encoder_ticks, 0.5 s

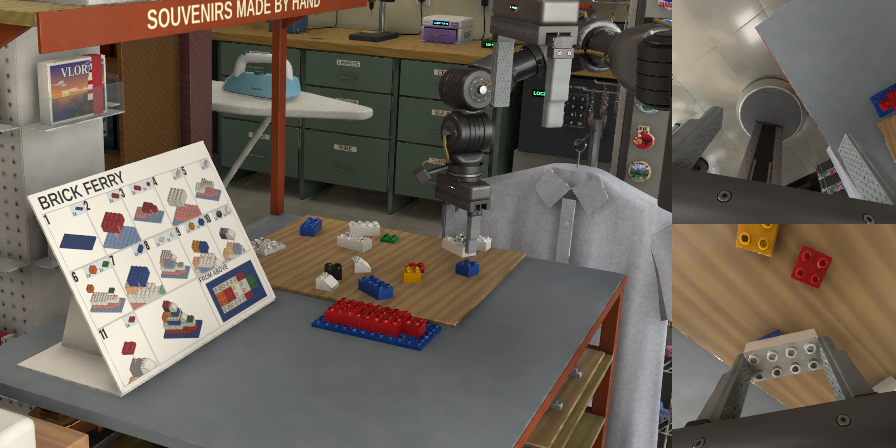R joints 84 104 -106 113 -70 -7 -94, 224 -618 70, 0 0 -100, 21 -98 0, 62. L joints 155 -7 -136 95 -25 60 -159, 458 5 447, 0 0 -100, 0 -100 0, 110. Torso joints 776. Base. Camera 992 965 639, -30 -91 -30, -95 31 3
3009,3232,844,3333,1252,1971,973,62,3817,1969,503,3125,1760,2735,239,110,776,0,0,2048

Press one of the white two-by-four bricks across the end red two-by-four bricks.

3003,3053,876,3324,1226,1963,1380,50,3816,1968,503,3125,1760,2736,239,110,776,0,0,2048
